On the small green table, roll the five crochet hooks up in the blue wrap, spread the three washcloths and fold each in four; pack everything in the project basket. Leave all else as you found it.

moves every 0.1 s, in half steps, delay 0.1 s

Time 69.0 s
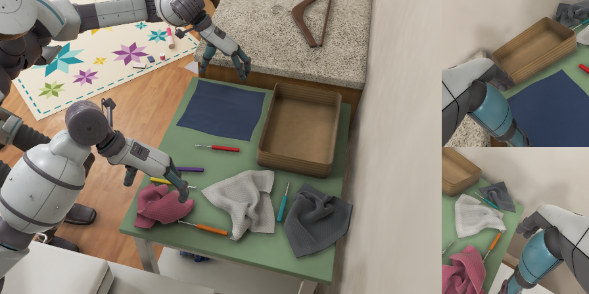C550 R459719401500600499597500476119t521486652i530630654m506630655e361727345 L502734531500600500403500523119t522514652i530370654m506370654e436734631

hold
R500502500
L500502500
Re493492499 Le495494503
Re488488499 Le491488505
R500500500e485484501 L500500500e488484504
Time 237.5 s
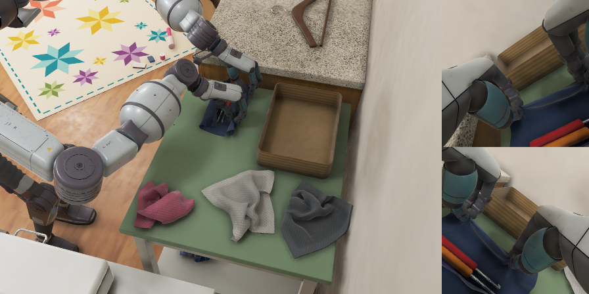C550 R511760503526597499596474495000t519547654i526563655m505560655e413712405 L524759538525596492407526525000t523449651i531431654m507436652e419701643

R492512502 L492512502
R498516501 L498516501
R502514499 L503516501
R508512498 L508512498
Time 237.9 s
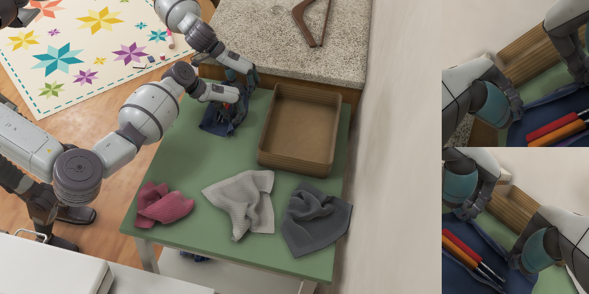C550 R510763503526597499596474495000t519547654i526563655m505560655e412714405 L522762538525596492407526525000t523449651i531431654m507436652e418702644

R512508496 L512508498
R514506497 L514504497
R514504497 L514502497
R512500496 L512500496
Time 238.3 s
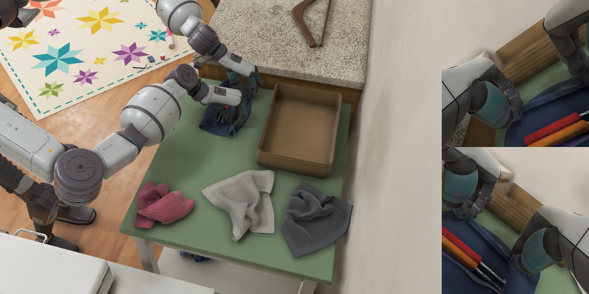C550 R512765503526597499596474495000t519547654i526563655m505560655e412714406 L524764538525597493407526525000t523449651i531431654m507436652e419703642

R510500497 L510502497
Le505494497
hold
hold
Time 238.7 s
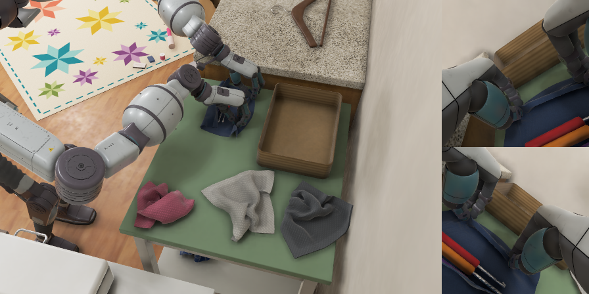C550 R514765502526597499596474495000t519547654i526563655m505560655e413714406 L526764537525597493407526525000t523449651i531431654m507436652e420703641

hold
hold
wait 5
R502502499501500506500 L503500501503498505500
R504502498500500513500 L503500501505498513500
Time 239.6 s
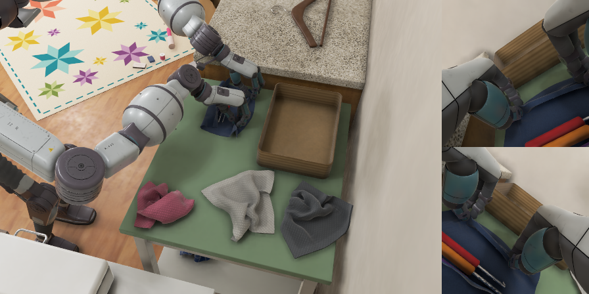C550 R514765502526597499597474495000t519547654i526563655m505560655e413714406 L526764537525597493407526525000t523449651i531431654m507436652e421703641

R504502498500502518500 L504500500505500518500
R504502498500502518500 L504502500505502518500
R503502501500500518500 L504500500507500517500
R504502500500500518500 L504500500507500517500
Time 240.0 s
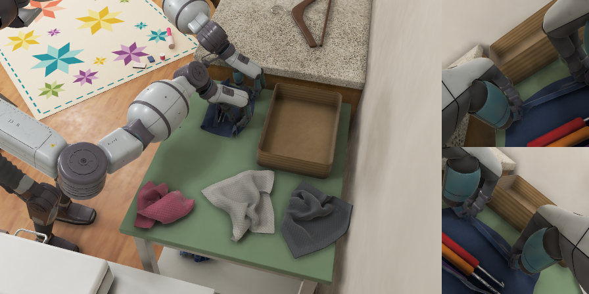C550 R514765502514599499599486494000t519547654i526563655m505560655e415712408 L526765537513599496404514526000t523449651i531431654m507436652e424701638

R504502498500500518500 L504500500505500518500
R505502497500500518500 L504502500505500518500
R502502499500500513500 L503502501504500512500
hold
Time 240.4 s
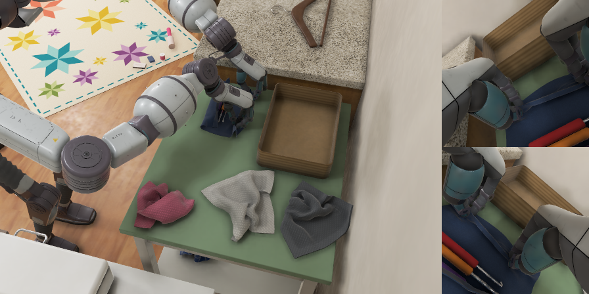C550 R514766502501600500600499494000t519547654i526563655m505560655e417709411 L527765537501600500404501526000t523449651i531431654m507436652e428699634

R500500500 L500498500501500502500
L500498500
hold
hold
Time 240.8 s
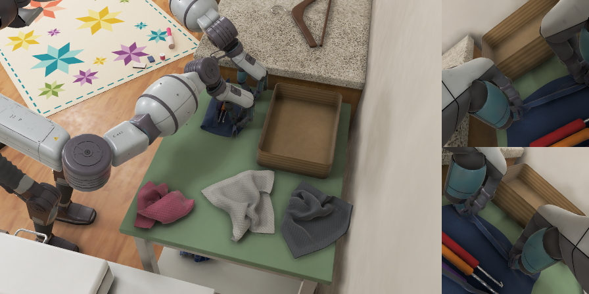C550 R514766502499600500600501494000t519547654i526563655m505560655e418708412 L527765537499600501404499526000t523449651i531431654m507436652e429698633

hold
R499504498 L500504500
R499506498 L500506500
R500508500 L500508500
R500508500 L501508502
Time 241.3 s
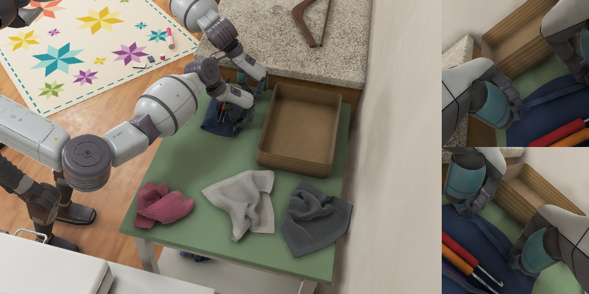C550 R514766502500600500600500494000t519547654i526563655m505560655e418709412 L527765537499600501404499526000t523449651i531431654m507436652e429699633

L501510502
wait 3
Rt505524491i503484494m501495496 Lt501481493i498516494m500504499
R502508499t503516495i503492497m501498498 Lt500492498i498508497m499499500
R504508500t502505499i502505501m500505500 L503508501t499505502i498498500m499493502
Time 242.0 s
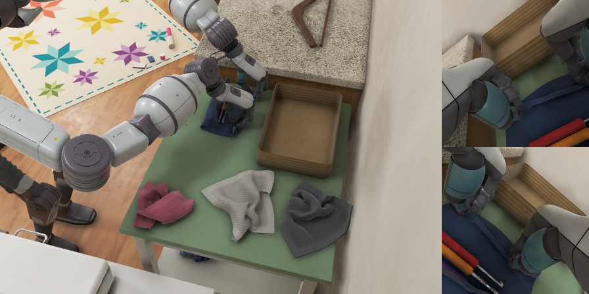C550 R514766502500600500600500494000t519547654i527563655m505561655e418709412 L527765537500600500404500526000t523449651i531432654m507435653e429699633

Rt502503500i502505501m500503500 Lt499505502i499499500m499495502
R504508500t502503499i502506500m500506500 Lt499509501i500495500m500492501
R504508500t502505499i502505499m500501500 L503508501t499506501i500497501m500498501
R504508500t502503498i501510499m500503500 Lt499509501i500493501m500495501
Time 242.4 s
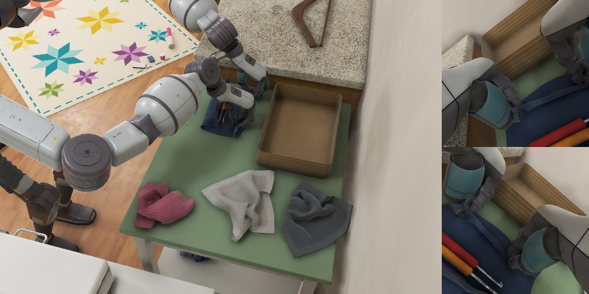C550 R515766502499600500600501494000t520548654i530565655m506566654e418709412 L527765537500600500404500526004t522454653i530430654m506429654e429699633

R505508502t502503499i500504499m500501500 L504510498
R507506501t502498499i499502500m500504500 Lt499510500i500491500m500492500
Ri499499500 L502510499t500506500i500494500m500495500
R504506500t501493499i499502500m500507500 L503508501t500508500i500492501m500493500
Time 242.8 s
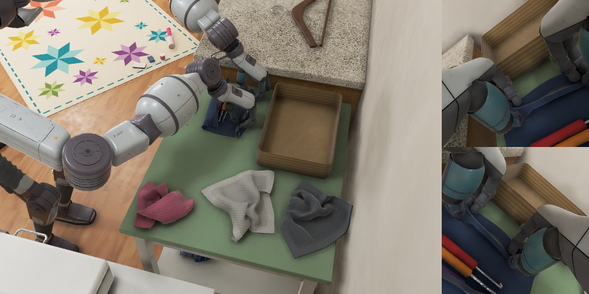C550 R515767502499600500600501494000t521549653i530571654m506567654e418709413 L527765537500600500404500526014t521460653i530425654m506425654e429699633

R504506500t501495500i500501501 Lt500508500i500492501m500494500
Rt500492500i500506501m500508501 L502508499t500511500i500489501m501490501
R504504500t500493500i500507501m500507501 L504510498t501507500
R505506502t500490500i500511501m500509500 Lt501507500i500489501m501492501
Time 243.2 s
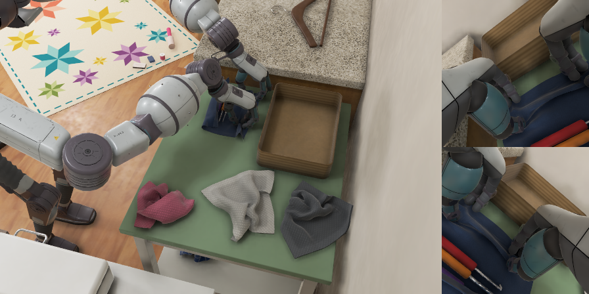C550 R516767502500600500600500494012t522542652i530572654m506575654e418709413 L527765537500600500404500526034t521471653i530417654m506416654e429699633

R505506502t499497501i500509501m500507500 Lt501500500m500494500
R504506500t499497501i500511500m500508500 L503508501t500496500i500498500m499498500
R504506500t499496501i500514500m500508500 Lt500488499i500506499m499504499
Rt499494500i500512500m500503500 L504510500t501480496i500513497m500509498
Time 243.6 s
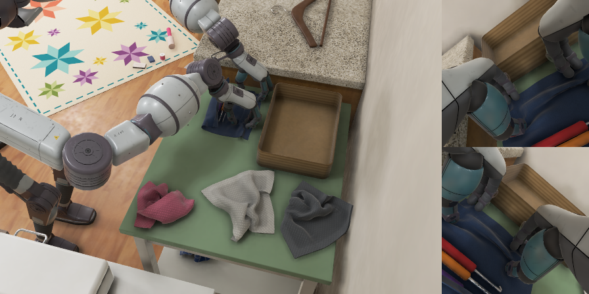C550 R516767502500600500600500494028t522535653i530583654m506585654e418708413 L528765537500600500404500526039t522471653i530412654m506411654e429699633

Rt499494500i500508500m500499500 L502510499t502474493i500519496m500511498
Rt499494500i500506500m500501500 Lt502483495i500513497m500507499
Rt500504500i500499500m500501500 Lt500496499i500504500
Rt501513498i500492499m500499499 Lt499505502i500498501m500500501
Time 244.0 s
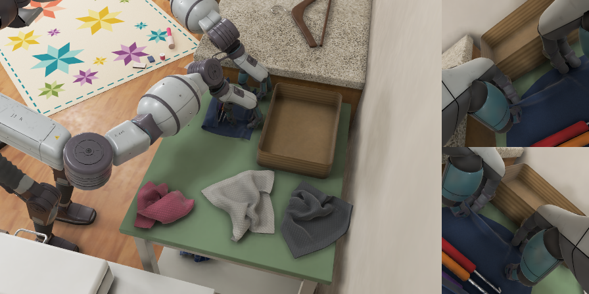C550 R517767502500600500600500494039t521531653i530593654m506587654e418708413 L528766537499600500404499526002t523448648i530428651m506422652e429699632

Rt502521496i500486498m500495499 Lt499508503i500497502m500499502
Rt502521494i500486497m500494498 Lt499508503i500496502
Rt501511497i500492499m500496499 Lt499507503i500496502
Rt499500501i500499501m500498501
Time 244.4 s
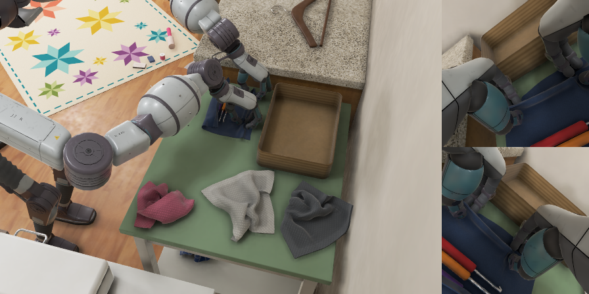C550 R517767502500600500600500494007t523553648i530579652m506582652e418708413 L528766537500600501404500526011t522456651i530427652m506423653e429699632

Rt499494503i500503502 Lt500503501
Rt499493503 Lm500500501
Rt499495502 Lt500503501i500497501
Rt499495502i500503501 L500506500t500503501
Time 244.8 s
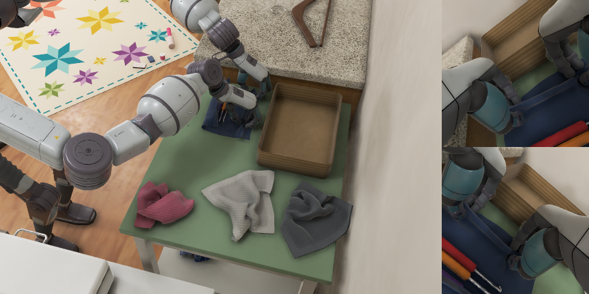C550 R517767502500600500600500494012t522548651i530579653m506581653e418708413 L528766537500600501404500526014t522458652i530426653m506423654e429699632

R499496498t499496501m500500501 L500498500t500503501m500499501
R496486497t500496501i500503501 L498488501
R491472496502500499500t500495501 L490474503t500503500i500497500m500498500
R484464495t500492501m500501500 L480466506497500499500t500505500i500496501m500496500
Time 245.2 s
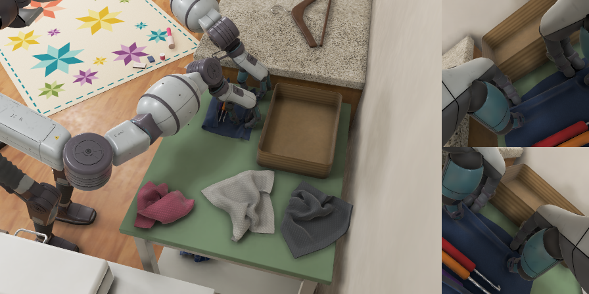C550 R516765502500600500600500494018t522543652i530582654m506581654e418708413 L528764537499600501404499526018t521461653i530423654m506422654e429699633

R470470495t500491501i500501500m500502500 L469470510t500506500i500495501m500495500
R461478496t500493500 L462480513
R458486497t500496500 L457486514i500498500
R459486495 L457488514i500499500
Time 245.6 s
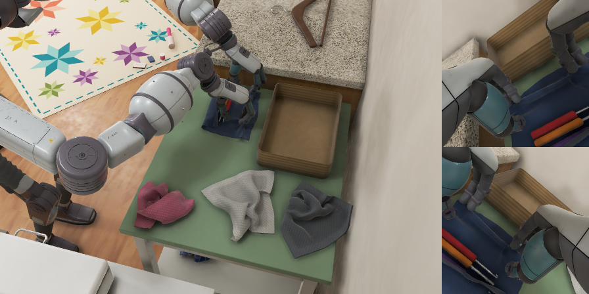C550 R509759500501600501600499494029t521534653i530583654m506583654e417706408 L521758539500600499404500526029t521467653i530418655m506417654e426697638

R458488497 L457488514e478484527
R457486496 L457488514e478482527
R456488498 L457486514
R460488497 L460488514501500502500
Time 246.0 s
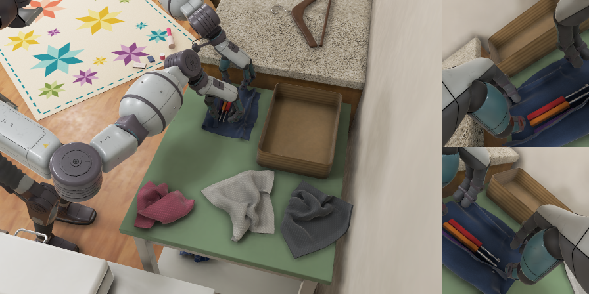C550 R500756500501600501600499494030t521533653i530583654m506583654e414705403 L512756542500600500404501526030t521467653i530417655m506417654e421694644

R467490497 L467490511
R476492497 L477494508
R487498498 L488498504
R497500499 L496500502
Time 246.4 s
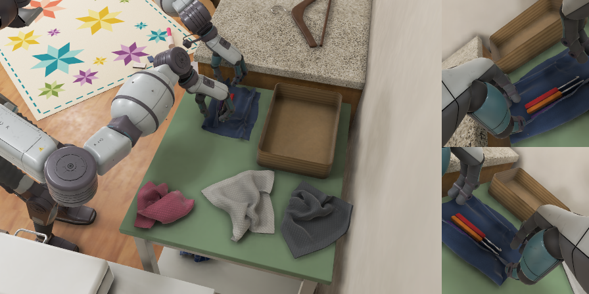C550 R494754499501600500600499494030t521533653i530583654m506583654e412705399 L505754544500600500403500526030t521467653i530417655m506417654e416692648

hold
hold
Rt500502500i500499500m500498500 Lt500499500i500502500m500502500
R499502503t500505500i500496500m500495500 L498502501t500496500i500506500m500505500
R500506504 L496504502
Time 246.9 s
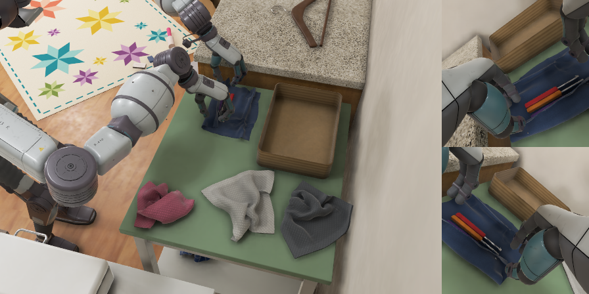C550 R494754499500600500600500494029t521534653i530583654m506583654e412705399 L505754544500600500404500526029t521467653i530418655m506417654e416692648

R499510507500498500500t500504500i500496500m500495500 L495508503t500496500i500505500m500505500
R499510507t500503500i500496500 L493508504t500497500
R499508507t500501500i500499500m500499500 L493508504t500497500
R499508507t500499500 L495508503t500499500i500502499
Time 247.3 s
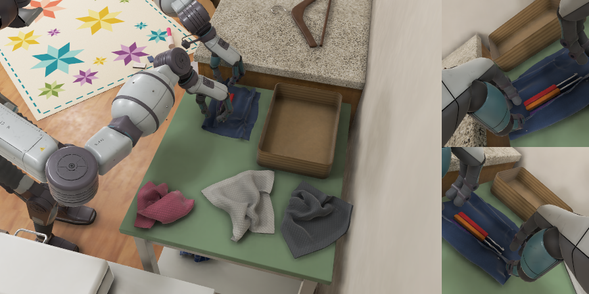C550 R493756501500600500600500495018t522539653i530578654m506577654e413706400 L504755545500600500404500526018t521462653i530424655m506423655e415693649

R500510509t500499500 L495508503t500501500i500500499
R500510509t500507498i500495499m500497499 L493508504t500501500
R499510507500498500500t501515496i500490497m500495498 L493508504t500495499i500503499m500502499
R498510508t502518495i500488497m500494498 L495508503t501489497i500507498m500504498
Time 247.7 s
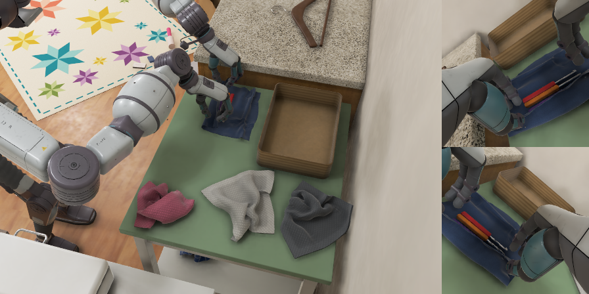C550 R494757502500600500600500495018t522539653i530578654m506577654e413706401 L503756546500600500404500526017t521462653i530425654m506424654e414693650

R499510507t500495502i500503502m500502501 L496508502t501483495i500510497m500505498
R499508507i500507503 L496508502t501488497i500507498
R500510504t499489503 L496510502t500495499i500502500
R500512504 L496510502t499510504i500493503m500496502
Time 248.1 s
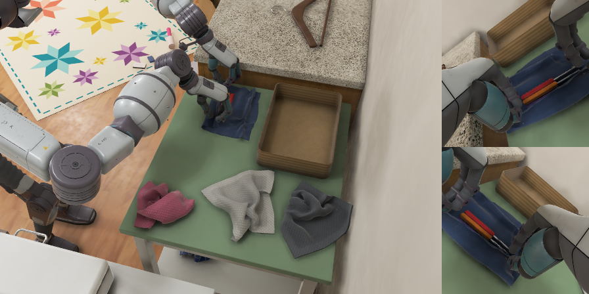C550 R493760504500600500600500496010t522545652i530574654m506575654e413707402 L502758546500600500404500526000t522448649i530433652m506428652e414693650

R499512503498498501500 L498510501t499512503i500492502
R501510502 L501510502i500493502
R501510502500500500500 L501510502t500504501
R501512502 L500510500
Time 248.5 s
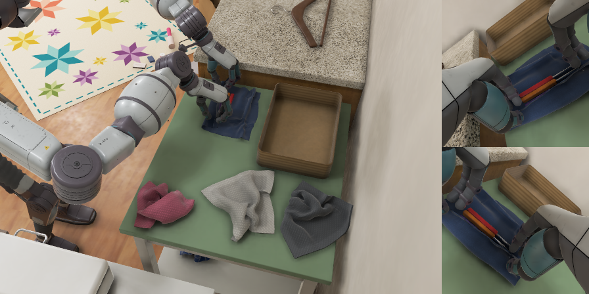C550 R493762504500600500600500496015t522541653i530576655m506576654e414708403 L501760547500600500404500526013t521459653i530425654m506425654e413694650

R500512500 L500510500
R502510499 L500510500
R502508499 L500508500
hold
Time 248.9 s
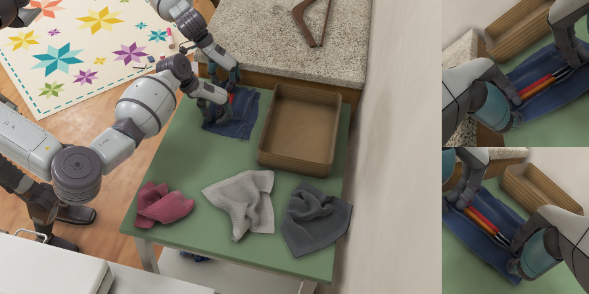C550 R493764505500600500600500496015t522541653i530576655m506576654e413709403 L501762547500600500404500526015t521460653i530424655m506425654e413695650

hold
hold
hold
hold
Rt500501500i500498500m500499500 Lt500498500i500502500m500501500
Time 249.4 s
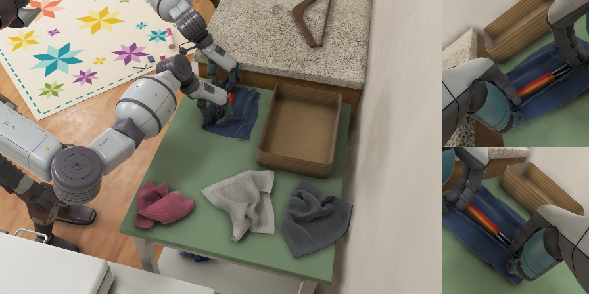C550 R494765505500600500600500496015t522541653i530576655m506576654e413710403 L501763547500600500404500526015t521460653i530424655m506425654e413695650

R502502499t500504500i500495500m500496500 Lt500495500i500505500m500504500
Rt500505500i500494500m500495500 L502500499t500494500i500506500m500505500
R502500499i500494500m500495500 Lt500495500i500506500m500505500
R502500499t500504500i500494500m500495500 L502502499500502500500t500495500i500506500m500505500
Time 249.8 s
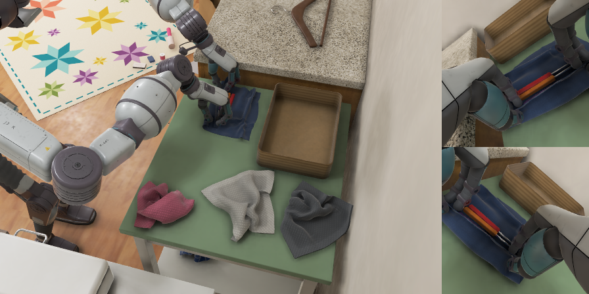C550 R494765504500600500600500496008t522544653i530572655m506573655e413710403 L502763547500600500404500526007t521456653i530428655m506428654e413695650

Rt500504500i500493500m500495500 Lt500495500i500507500m500505500
R503502501t500504500i500493499m500495500 Lt500495500i500507499m500505500
Rt499505500i500493499m500495500 Lt500494500i500507499m500505500
R502502499t500506500i500496499m500495500 Lt500492499m500505500
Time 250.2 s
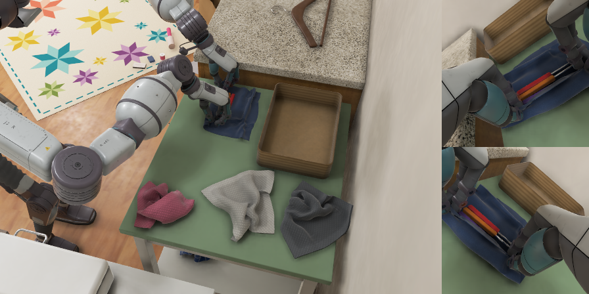C550 R494765504500600500600500496000t522546654i530565656m506566655e413710403 L502763546500600500404500527000t521452654i530434656m506435655e413695650

Rt500506498i500493498m500498499 Lt501492498i500507498m500502499
Rt502517494i499486495m500495497 Lt501484495i499512496m500504498
Rt503527490i499480492m501492496 Lt501483494i499512495m500504497
Rt503530488i498479491
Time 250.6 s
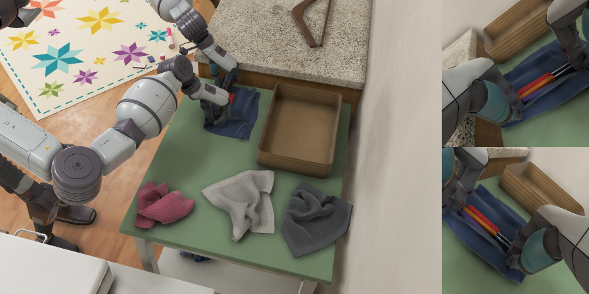C550 R494765504500600500600500496000t521548654i530563655m506561653e413710403 L502763546500600500404500527000t521451655i530435656m506437655e413695650

Rm501494497
Rt503525489i493485493
Ri494484493
hold
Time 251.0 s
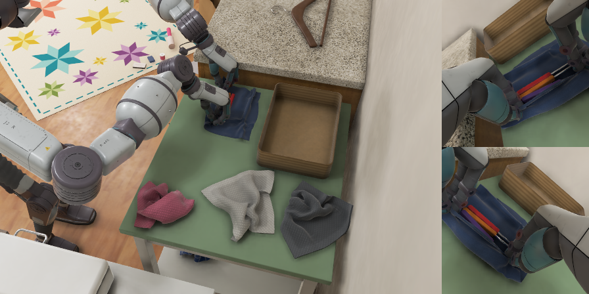C550 R494765504500600500600500496000t521552653i534560654m506561653e413710403 L502763546500600500404500527000t521450654i530434656m505437654e413695650

hold
R500496500 L503498501
R500492500 L504494500t502484495
R500490500e498504501 L504490500t502483494i499514495m501504498
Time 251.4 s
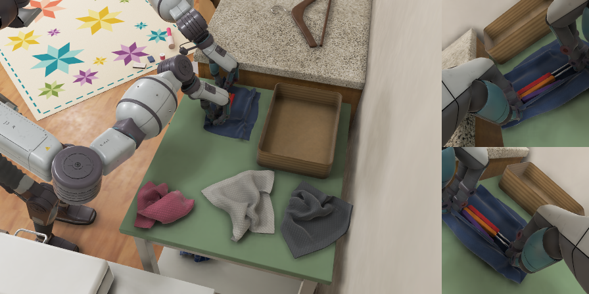C550 R494765504500600500600500496000t520552653i533560654m506561653e413710404 L502763546500600500404500527000t521450654i530434656m505437654e413695650

R502490499e498504501 L502490499
R500490500e500498500 L502492499t502482494
R500488500 L503492501i499514495
R500488500501502497500 L504492500t502481493m500505498
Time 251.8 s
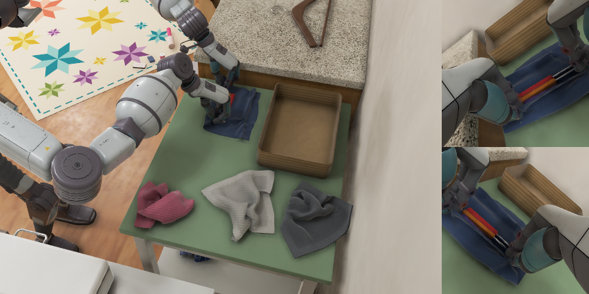C550 R495763504500600500600500496000t520552653i533560654m506561653e413710404 L502761546500600500404500527000t521450654i531435656m506437654e414694650

R503488501 L503492501502498499500t502480493i498515494
R502490499500500500500 L502492499
R502492499 L502492499t503479493
R500494500 Li499515494
